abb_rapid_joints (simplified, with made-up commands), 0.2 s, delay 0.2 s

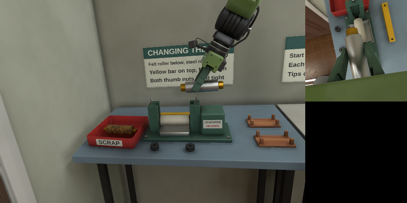R joints 2 37 104 52 35 76, 904 79 183, 26 45 -86, 86 -51 0, 39. Torso joints 594. Base. Camera 246 452 411, 90 -30 -33, -34 -93 -9
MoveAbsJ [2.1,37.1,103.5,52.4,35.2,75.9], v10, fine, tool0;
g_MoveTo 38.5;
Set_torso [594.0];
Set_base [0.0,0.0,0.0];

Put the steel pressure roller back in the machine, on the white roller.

MoveAbsJ [-2.5,40.2,95.1,46.2,36.0,87.1], v300, fine, tool0;
g_MoveTo 21.8;
